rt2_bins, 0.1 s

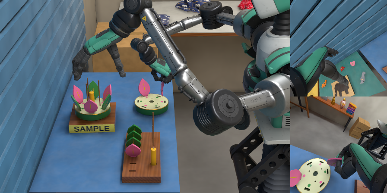R 380 -402 962, 3 -24 -97, -100 8 -5, 0, tips 17 36 106, 19 52 108, 7 45 63, -10 42 56, -22 42 51. L 556 246 1306, 1 0 -100, -100 0 -1, 96, tips 15 12 123, 21 -106 124, 4 -106 125, -13 -107 122, -28 -104 102. Base. Camera 396 1381 1831, 3 -88 -47, -100 -3 -1

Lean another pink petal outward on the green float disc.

0 125 120 121 128 129 129 255 128 128 128 128 128 128 128 128 128 128 128 128 128 128 128 128 128 128 128 128 128 0 128 128 128 128 128 128 128 128 128 128 128 128 128 128 128 128 128 128
